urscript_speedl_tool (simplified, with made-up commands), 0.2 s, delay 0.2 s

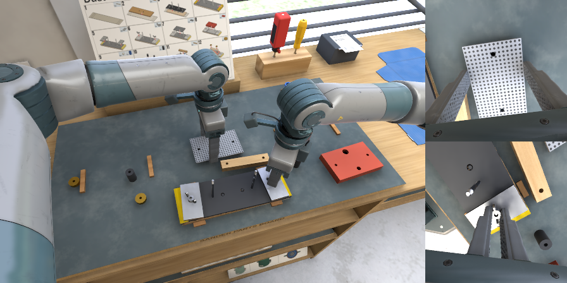R 155 572 322, 0 100 0, 42 0 91, 13. L -10 593 442, 0 100 0, -26 0 97, 87. Base. Camera 632, 0 79 61, 100 0 0

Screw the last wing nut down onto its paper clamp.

right: speedl(in_tool([-0.001, 0.002, 0.001, 0.00, 0.00, 1.15]), a=5)
right: rq_move(163)
left: speedl(in_tool([0.000, 0.000, 0.000, 0.00, 0.00, 0.00]), a=5)
left: rq_move(104)
set_base([0.000, 0.000, 0.00])
